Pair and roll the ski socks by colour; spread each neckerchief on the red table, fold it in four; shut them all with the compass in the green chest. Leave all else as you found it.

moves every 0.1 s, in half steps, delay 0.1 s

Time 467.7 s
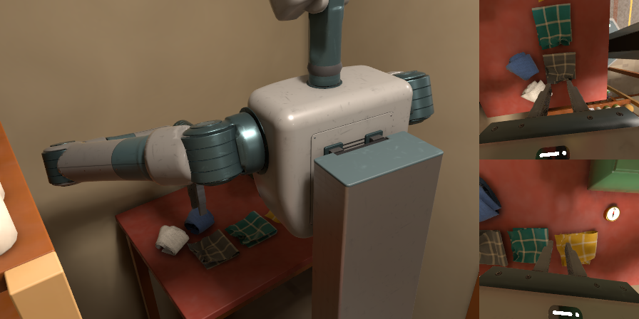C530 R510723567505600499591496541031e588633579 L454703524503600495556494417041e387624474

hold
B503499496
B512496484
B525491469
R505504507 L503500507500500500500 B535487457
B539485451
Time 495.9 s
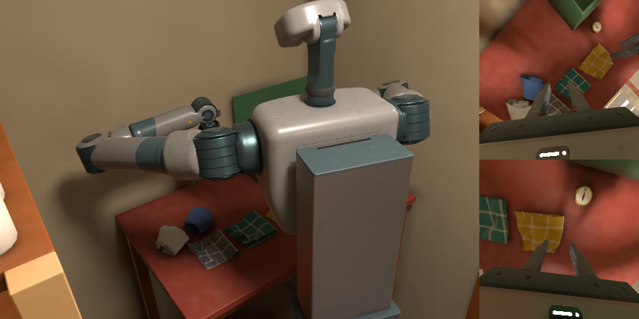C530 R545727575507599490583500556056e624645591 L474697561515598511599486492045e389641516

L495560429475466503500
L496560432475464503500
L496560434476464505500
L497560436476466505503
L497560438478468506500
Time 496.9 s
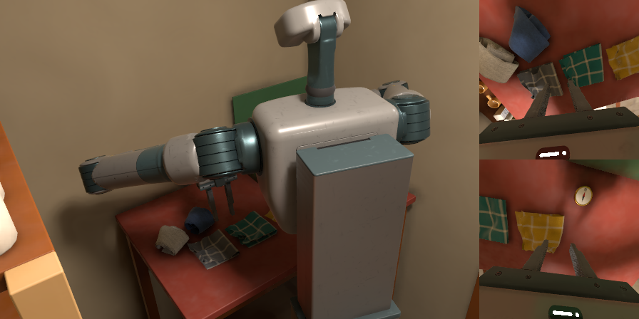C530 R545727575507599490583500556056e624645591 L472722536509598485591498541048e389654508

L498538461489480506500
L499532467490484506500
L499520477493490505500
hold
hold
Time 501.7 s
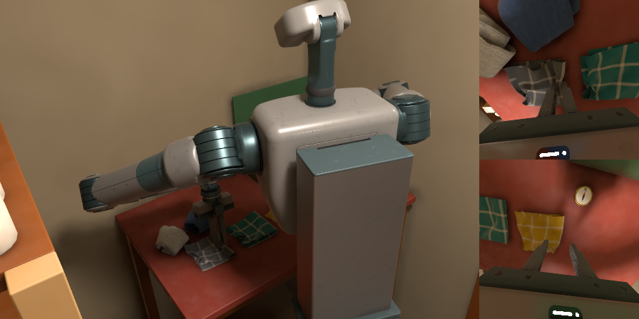C530 R545727575507599490583500556056e624645591 L467744526508597478585505552014e390664499

L500500498500500500490
hold
L500498498500500500493
L500498498500500500493
L500498498502500500493
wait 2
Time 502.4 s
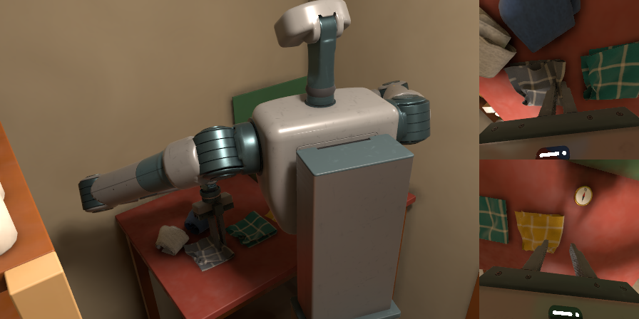C530 R545727575507599490583500556056e624645591 L467744526508597478585504552013e389663499

L500500498500500500500
hold
hold
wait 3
L498488498
L495478495500500498500
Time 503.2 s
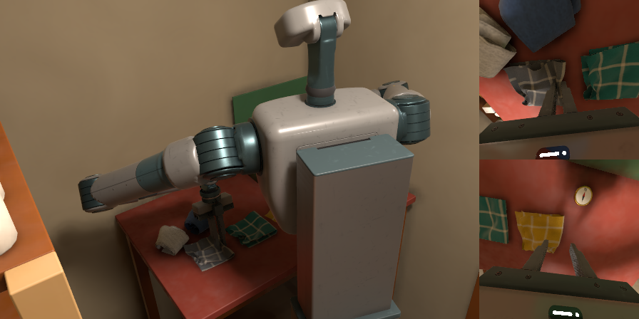C530 R545727575507599490583500556056e624645591 L467744526508597478585504552013e389663499

L491468494503502497500
L490462492
L487458493503502497500
L489454494503502495500
L491452496503502495500
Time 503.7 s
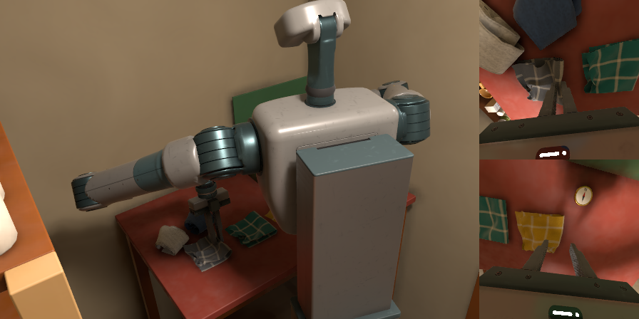C530 R545727575507599490583500556056e624645591 L465737525510597480586502551013e387660496

L492450498503504495500
L494446501503506495500
L495442503503510495500
L497438505505514495500
L496434507507518495500e485460501
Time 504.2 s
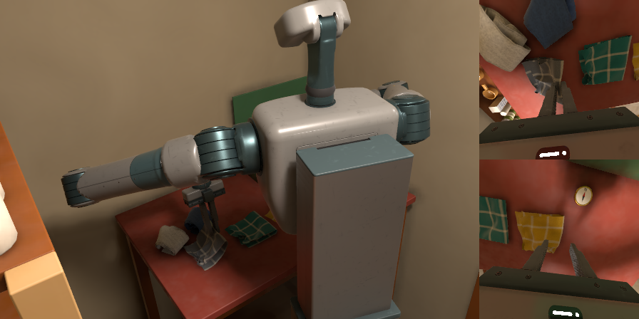C530 R545727575507599490583500556056e624645591 L463727525513598482588497548013e383653492

L496430511508522493500
L494426511510524494500
L491426514510528494500
L491428514511530494500
L490432516511530494500
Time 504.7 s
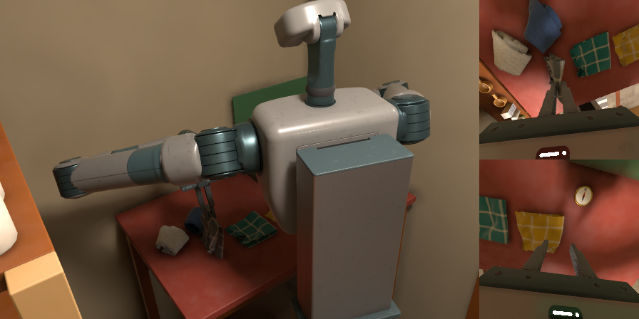C530 R545727575507599490583500556056e624645591 L461712528515598486594490532013e380645492

L492434517511530494500
L495436522511532494500
L500438529511536496500
L506440538513540497500
L514440548515542497500
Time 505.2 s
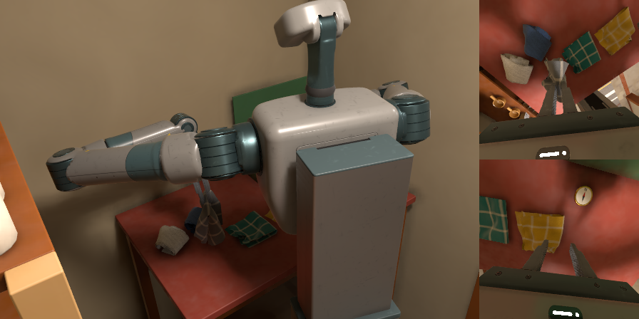C530 R545727575507599490583500556056e624645591 L459699533516598491599485508013e378638492

L521442556515544495500e514478550
L526444561517546498500e514480556
L527448563517544498500e520482560
L528452559517542498500e521486556
L523458552513536499500e518488549
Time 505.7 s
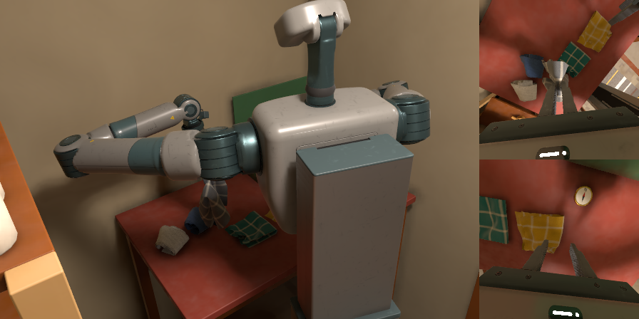C530 R545727575507599490583500556056e624645591 L463688545516599497596484475013e381634502

L520464541511530498500e518488541
L513476525508518500500
hold
hold
L502498498
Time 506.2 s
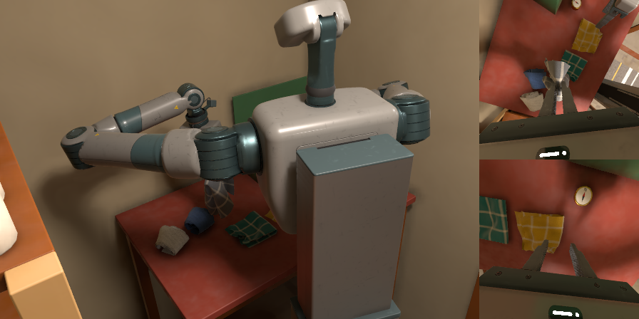C530 R545727575507599490583500556056e624645591 L466683552516599500590485459013e384632509

hold
hold
hold
hold
hold
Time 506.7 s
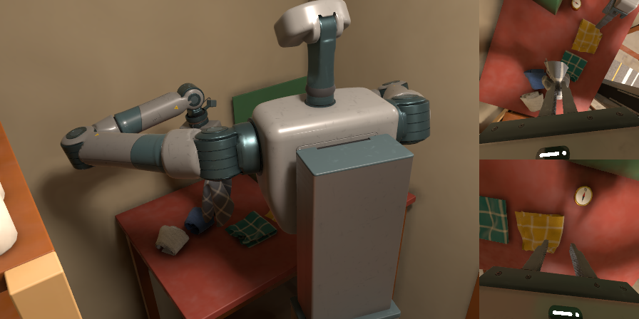C530 R545727575507599490583500556056e624645591 L466683552516599501590485459013e384632509

hold
hold
hold
hold
hold
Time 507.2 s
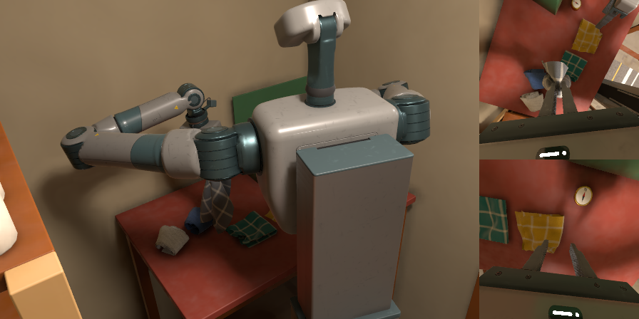C530 R545727575507599490583500556056e624645591 L466683552516599501590485459013e384632509

hold
hold
hold
hold
hold
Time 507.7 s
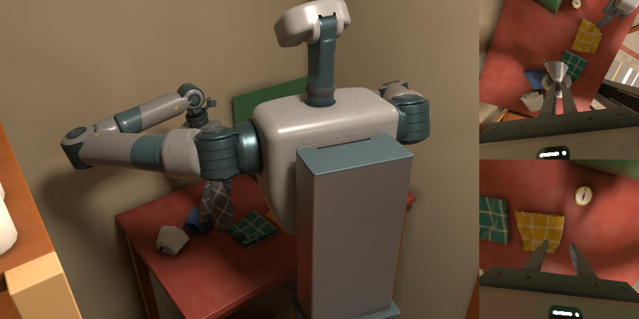C530 R545727575507599490583500556056e624645591 L466683552516599501590485459013e384632509

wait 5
L508494518502510500500
L516490538506520501500
L524484560510528502500
L529482574512532503500
L531478582514536501500
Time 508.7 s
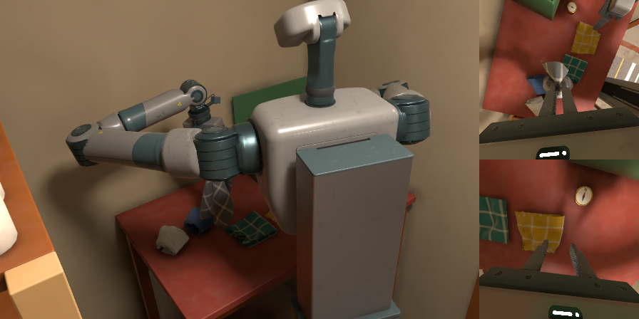C530 R545727575507599490583500556056e624645591 L468682557516599501586487451013e386632513

L533478585516540501500
L534478589516542503500
L537480592518542504500
L539480594518542504500
L541482595518542504500
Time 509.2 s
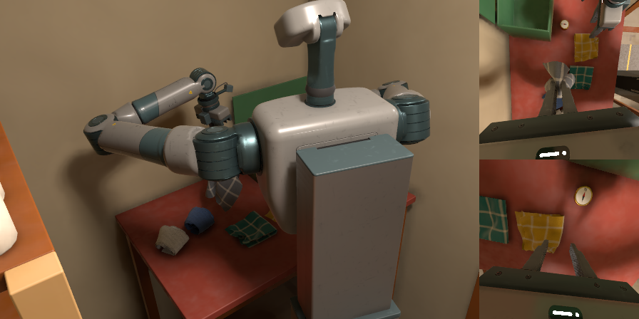C530 R545727575507599490583500556056e624645591 L475677577516599507567495426013e394631526

L543486593518544504500
L544490589516542503500
L546494588516542503500
L549496586518540504500e551494550
L551498587518542502500
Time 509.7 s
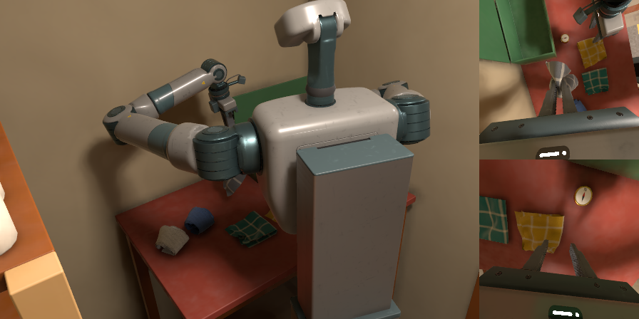C530 R545727575507599490583500556056e624645591 L484675596516598512542504409013e405630539

L552498589520540502500
L552500589518542502494
L556500590520540502500
L559500588520540502500
L561500589522540501500
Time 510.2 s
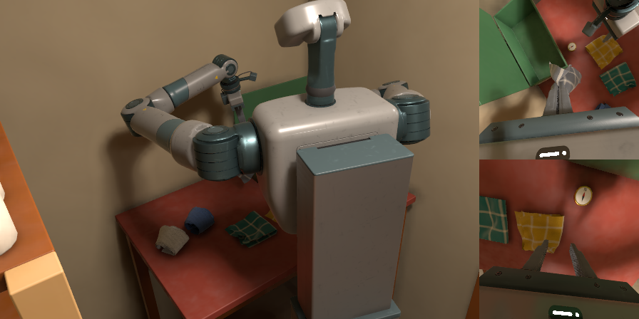C530 R545727575507599490583500556056e624645591 L493676613519597518516515402002e416629549

L561500585522540501500
R500498498 L565500579522540503500
L568502574520540502500
L571502569520538502500
L574504563520538502500
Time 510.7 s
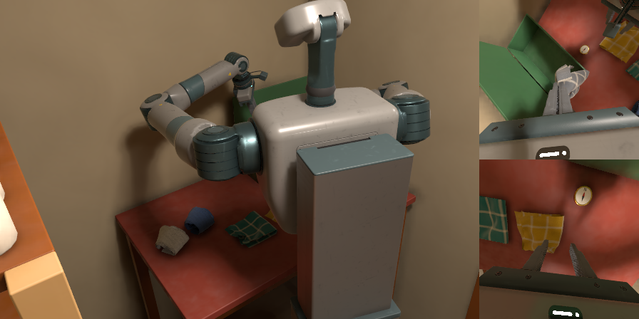C530 R545727575507599490583500556056e624645591 L508676632524594525485529406002e429629557

L577506560522538505500
L580510558522538505500
L583514559522540505500
L585518559522540505500
L585522559522540505500
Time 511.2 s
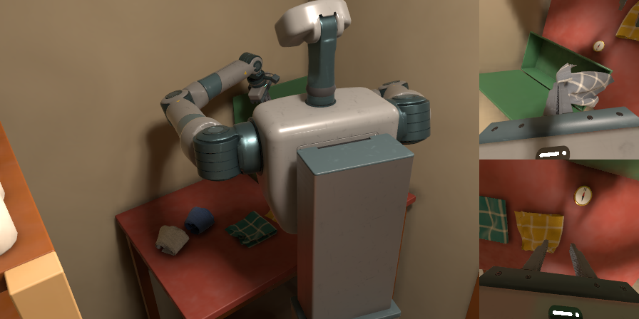C530 R545727575507599490583500556056e624645591 L524679645530591530459541418002e444630563

L584526557523538505500
L580528554523536505500
L575532551522532505500
L568534545520530504500
L559536537516524503500
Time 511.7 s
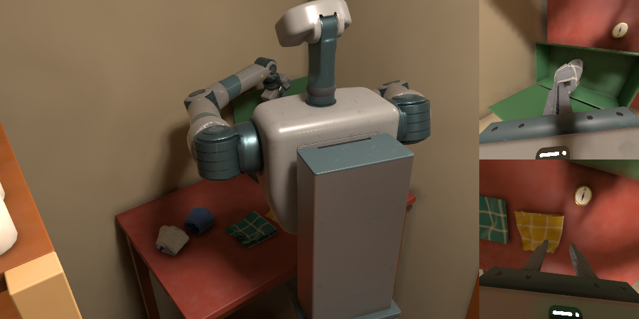C530 R546727575507599490583500556056e624645591 L541685657535587534438549439002e461632568

L551536531516522503500
L542540525512516503500
L535546520512514503500
L529554517510512502500
L526560512508510502500
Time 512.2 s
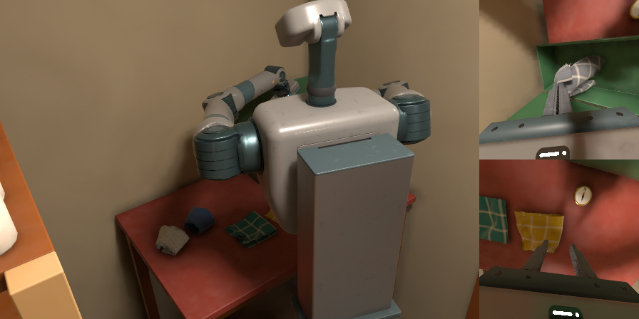C530 R546727575507599490583500556056e624645591 L550692664538585537429552452002e475636569

L524562511508508502500
L521562509506508501500
L517554506506506501500
L511544504504506501500
L506528499
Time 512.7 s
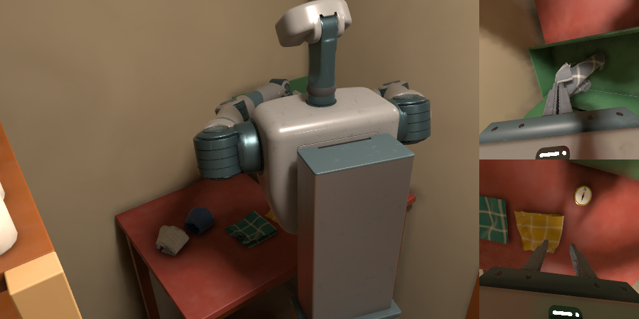C530 R546727575507599490583500556056e624645591 L556706667539584538425553460002e485642568

L502512498
L501500496502500500500
hold
hold
hold
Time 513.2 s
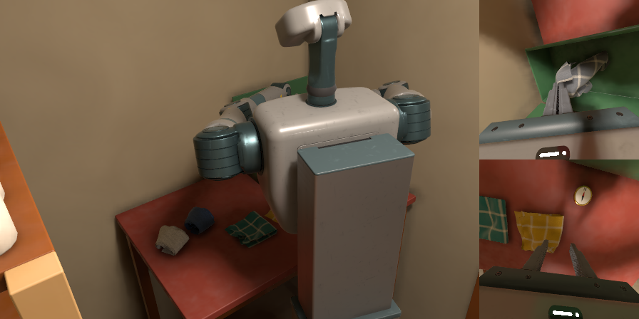C530 R546727575507599490583500556056e624645591 L556709668539584538425553461002e489644567

hold
hold
L493496492
hold
L493496492
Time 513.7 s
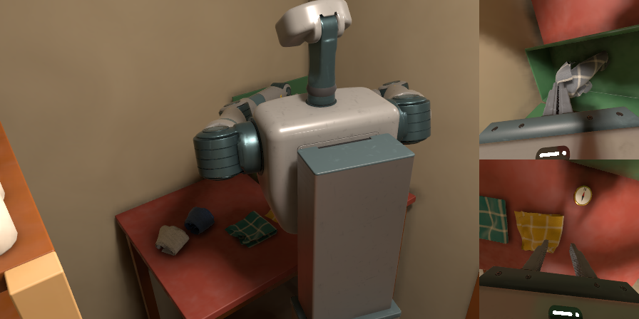C530 R546727575506599490583500556056e624645591 L556709667539584538425553461002e488644567

hold
hold
hold
hold
hold
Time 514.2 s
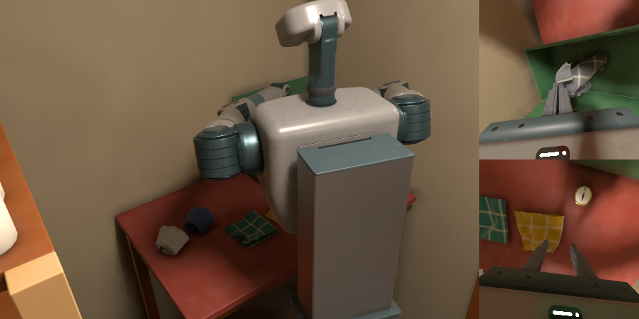C530 R546727575506599490583500556056e624645591 L556709667539584538425553461002e487644567

L492480490
L485462486498500502500
L477444483497500503500
L476434480497500505500
L474428478494500507500
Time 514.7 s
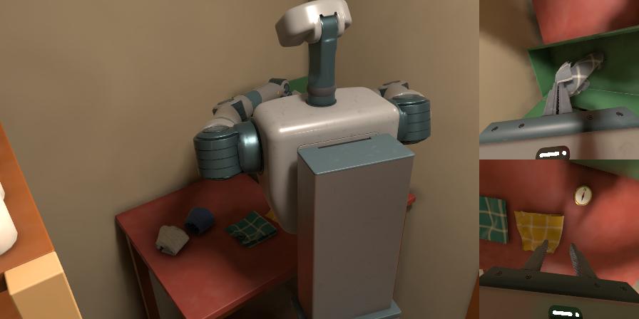C530 R546727575506599490583500556056e624645591 L554705666538584538424552460002e483642568

L472424478494500507500
L471420475494500507500
L469420475494500507500
L465420474494500509500
L463420474494500509500
